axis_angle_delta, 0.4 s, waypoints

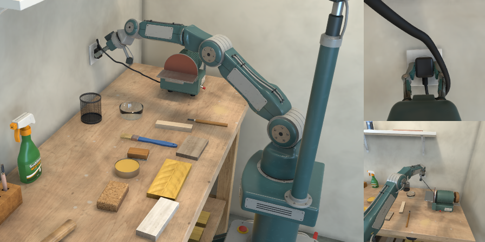R 820 -175 201, 79 2 -62, -3 100 0, 35. Base. Camera -52 1477 926, 26 -84 -49, -95 -32 5

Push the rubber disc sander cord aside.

position: -0.2 0.0 0.1; rotation: 0.19 -0.91 0.37 0.3; gripper: 5.6
base: 0.0 0.0 0.0
